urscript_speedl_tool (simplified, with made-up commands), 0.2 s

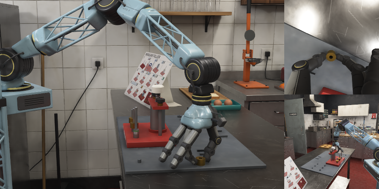R 184 429 1109, 0 100 0, -87 0 -49, 27, tips 0 -28 175, 30 121 160, 0 22 177, -30 121 160. Base. Camera 465, 0 20 98, 100 0 0

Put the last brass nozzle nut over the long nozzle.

speedl(in_tool([0.001, -0.001, -0.038, 0.00, 0.00, 0.00]), a=5)
rq_move(236)
set_thumb([0.000, 0.009, -0.002])
set_index([0.000, -0.019, 0.015])
set_middle([0.000, -0.012, -0.003])
set_ring([0.000, -0.022, 0.015])
set_base([0.000, 0.000, 0.00])
